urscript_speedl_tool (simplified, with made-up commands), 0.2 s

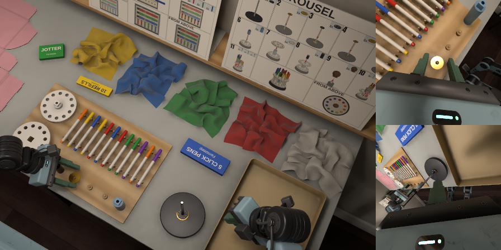R 106 994 197, -46 86 23, 61 50 -62, 0. L -339 1125 347, 61 79 -5, -7 -1 -100, 46. Base. Camera 1163, 0 91 42, 100 0 0

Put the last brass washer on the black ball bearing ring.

right: speedl(in_tool([0.000, 0.000, 0.000, 0.00, 0.00, 0.00]), a=5)
right: rq_move(254)
left: speedl(in_tool([-0.021, -0.002, 0.029, 0.00, 0.00, 0.00]), a=5)
left: rq_move(148)
set_base([0.000, 0.000, 0.00])
